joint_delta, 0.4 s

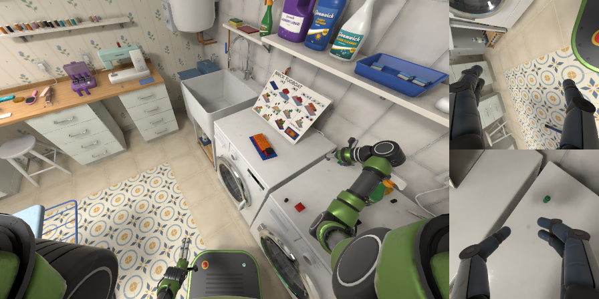R joints 45 25 96 46 -109 74, 551 -557 948, 40 -21 -89, -32 -94 7, 44, tips 0 -31 146, 12 30 147, -12 30 147. L joints -7 -34 73 -2 -33 8, 202 220 512, 72 0 -69, -69 0 -72, 126, tips 0 75 145, 12 -74 147, -12 -74 147. Torso joints 595. Base. Head 0 52. Camera 107 -1 1595, 62 0 -78, 0 -100 0

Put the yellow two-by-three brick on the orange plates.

R565725131457553654499t500501500i500500500m500500500 L502500500500500498500 B500500500
